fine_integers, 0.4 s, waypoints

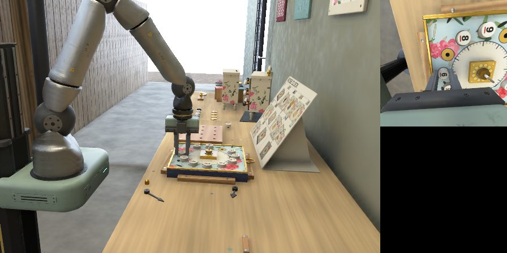R 398 168 44, 0 0 -100, 100 3 0, 25. Base. Camera 519 -937 453, -8 96 -28, 100 9 3
39824,16847,4375,21893,22514,8,2513,0,0,0

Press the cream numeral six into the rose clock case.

39825,16838,4632,21905,22513,-32,4012,0,-21,0
